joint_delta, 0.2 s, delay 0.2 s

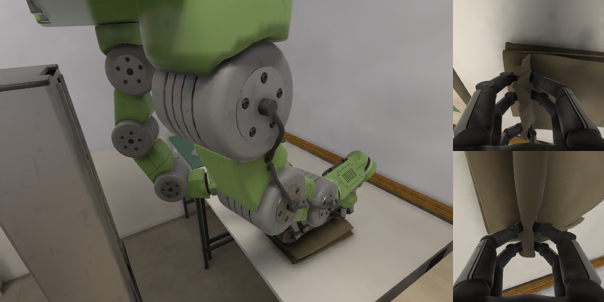R joints -12 23 22 39 40 -86 -55, 626 -17 78, 17 30 -94, 0 95 30, 4, tips 19 -10 146, 18 10 145, -18 7 145, -18 -11 143. L joints -29 -13 26 87 151 102 86, 434 -8 77, 21 -16 -96, 4 99 -16, 2, tips 18 1 146, 18 -16 145, -18 -13 144, -18 7 144. Torso joints 838. Base. Camera -40 -415 684, 44 78 -44, 85 -52 -6

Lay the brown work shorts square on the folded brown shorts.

R519510478486493518468496t499525486i500466478m500469480r500528484 L473526477471515463542499t501476484i500535480m500532481r500472482 B500500500
